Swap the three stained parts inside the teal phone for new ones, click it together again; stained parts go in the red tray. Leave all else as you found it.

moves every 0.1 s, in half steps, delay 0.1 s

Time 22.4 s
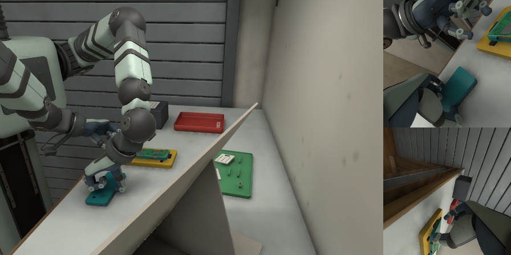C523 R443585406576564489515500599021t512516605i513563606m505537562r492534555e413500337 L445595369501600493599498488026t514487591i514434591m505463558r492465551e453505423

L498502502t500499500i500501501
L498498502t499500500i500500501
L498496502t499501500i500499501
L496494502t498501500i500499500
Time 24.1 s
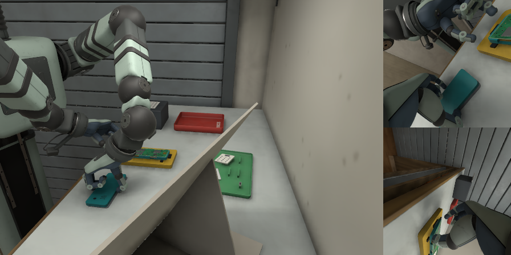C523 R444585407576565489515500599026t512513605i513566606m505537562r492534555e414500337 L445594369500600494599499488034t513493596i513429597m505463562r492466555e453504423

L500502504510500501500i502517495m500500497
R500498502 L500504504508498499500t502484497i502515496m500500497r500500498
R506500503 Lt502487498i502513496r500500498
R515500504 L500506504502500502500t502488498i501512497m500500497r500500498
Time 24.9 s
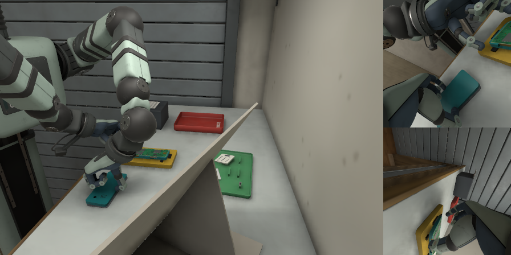C523 R449585407576564489515500599041t512503605i513575606m505537562r492534555e414501338 L445593370500600500599500488028t512489594i513433595m505463555r492466550e452505421

R536506498 Lm500499498
R532508499 Lt502493500i501507499r500499499
R524506499 Lr500499499
R514502502 Lt502494500
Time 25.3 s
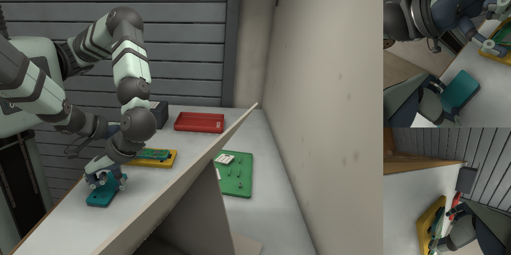C523 R457587406576564489515500599041t512503605i513575606m505537562r492534555e415502337 L445593370500600500599500488029t512489594i513433595m505462553r492465548e452505421

R507500505 Li501507499r500499499
R501500506 Li501507498
R499500506
R501498508
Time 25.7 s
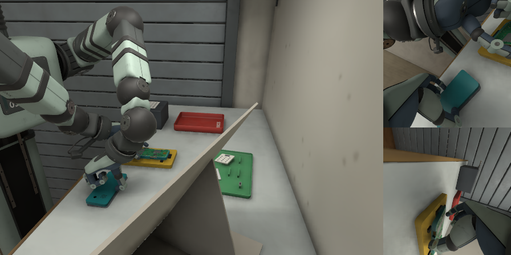C523 R459588407576564489515500599041t512503605i513575606m505537562r492534555e415503338 L445593370500600500599500488029t512489594i513433595m505462553r492464547e452505421

R501498506
R498498502
R494496497 Lt503494499i501505499
R487494493
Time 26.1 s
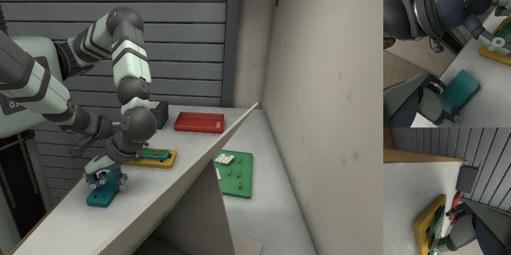C523 R459587407576564489515500599041t512503605i513575606m505537562r492534555e416503339 L445593370500600500599500488029t512489594i513433594m505462553r492464547e452505421

R471490495 Li500505499
R456486499e491490491 Lt502495500
R444486500t500504500i500496500e493492493 Lt502496500
R438492501t500507500i500493500e495496494 Lt502498501i500503500
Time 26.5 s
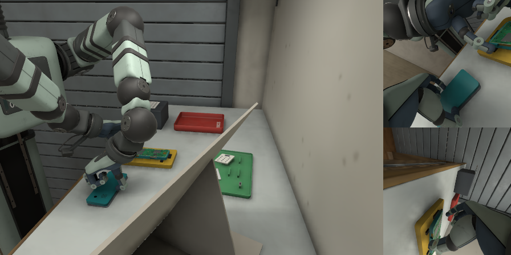C523 R452585406576564489515499599041t512503605i513575606m505537562r492534555e414501337 L445594370500600500599500488029t513489594i513432594m505462553r492464547e452505421

R448498500t500510500i500490500e500502498 Lt502497500
R464500500t500510500i500491500e500504498 Lt501498500i500502500
R482500500t501509499i501491499m500500499e500502498 Lt501500500i500501500m500500502r500501501
Rt500498500i500499500m499500500e500502498 Lm500501503r500501502
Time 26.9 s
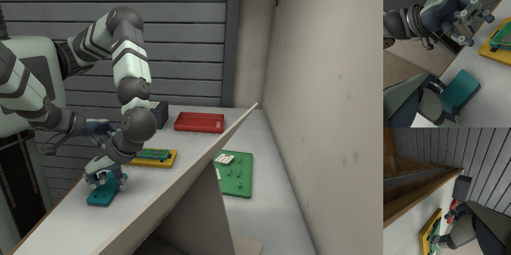C523 R443584406576564489515500599027t512511605i513566606m505537562r492534555e414500337 L445594370500600500599500488029t513489594i513432595m505462553r492464547e452505421

Rt500498500i499500500m500500501 Li500501500r500501503
Rt499500500i499501500m500500501 Lt501499499i500502498
Rt501515498i501486497m500500499r500500499 Lr500500501
Rt500501500i500499500m500500499r500500501
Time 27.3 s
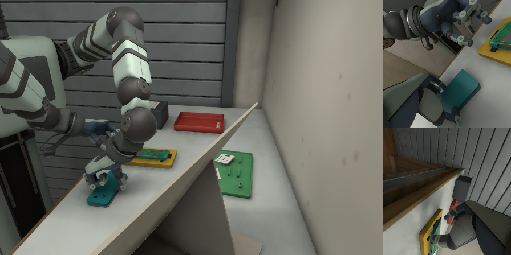C523 R442585406576564489515500599024t512513605i513563605m505536563r492534555e414500337 L445594370500600500599500488029t513489593i513432594m505463555r492465549e452505421

Rt500499500i500502500 Lt501500500i500500499
R498498502t499495501m500500501r500500501 Lm500500501
Rt500498500 Lt501501500i500499500m500500502r500501501
Rt500499500i500502500
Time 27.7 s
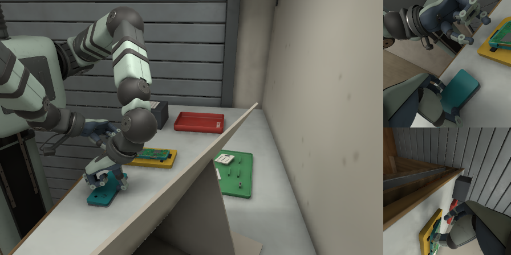C523 R442585406576564489515500599021t512515605i513562605m505536562r492534556e414500337 L445594370500600500599500488030t513490592i513431593m505463556r492465549e452505421

R504500504t500495500i500505500 Lt500500501m500500499r500500501
R509500505t500492500i500508500 L498498502r500499499
R507500505t500489500i500511500 L498496502t500500501i500500501r500499499
L498494502t501501501i500499502
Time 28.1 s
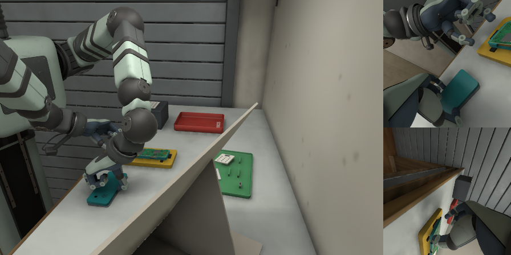C523 R444585406576565489515500599030t512510605i513568605m505536563r492534556e414500337 L445594370500600500599500488031t513491593i513431593m505463556r492465550e452505421

Lt501501502i500499503
Ri500502500 L498496500t500503504i500498504
R504498504 L498494500t499503503i500497503m500500503r500501503
R511500505 L498492500t499503501i500497501m500500505r500501504
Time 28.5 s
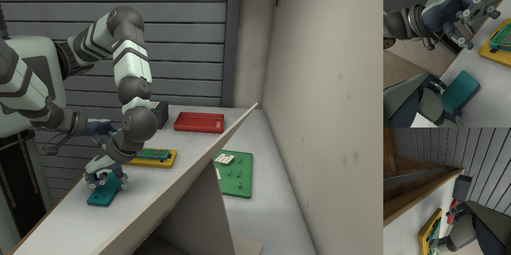C523 R444585407576565489515500599040t512504605i513575605m505536563r492534556e414500338 L445593370499600500599501488035t514493596i512429597m505463555r492465549e452505421

R519500504 L498490502t499502500m500500505r500501504
R522502502 L498488502m500500504r500501503
R530504499 L500488502i500499500
R534506498 L498490502t500501500m500500502r500500502
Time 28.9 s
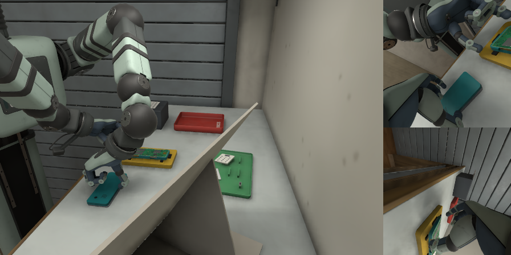C523 R448585407576564489515500599040t512503604i513575605m505536563r492534556e414500338 L445591370500600500599500488038t513495596i512426597m505463561r492466554e452503422

R536506498
R534504498e501514492 L498496500
R530504499
R524504499
